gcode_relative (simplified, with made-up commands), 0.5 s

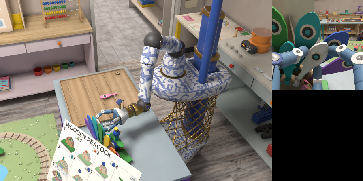R 627 355 143, 98 22 -3, 17 -82 -54, 37, tips 0 -26 147, 24 14 147, -23 13 147. Base. Camera 835 1339 1140, -29 -73 -62, -94 35 2

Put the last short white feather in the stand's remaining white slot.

G91 G1 X-1.1 Y2.0 Z-3.5 A0.0 B0.0 C0.0 S21.8
